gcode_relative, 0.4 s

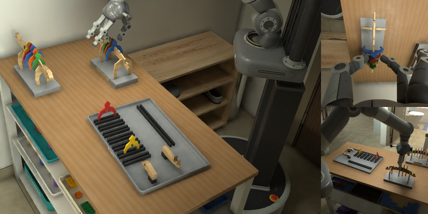R 700 2 194, 4 4 -100, 75 66 6, 32, tips 0 -29 175, 30 116 164, 0 26 178, -30 118 163. Camera 418 1649 1127, 2 -79 -62, -99 -10 9

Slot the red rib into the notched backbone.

G91 G1 X-5.8 Y49.8 Z45.6 A0.1 B-0.2 C-0.6 S35.4
M100 (thumb) 0.0 -2.0 0.1
M100 (index) 0.0 2.7 -2.6
M100 (middle) 0.0 1.1 0.0
M100 (ring) 0.0 2.4 -2.1
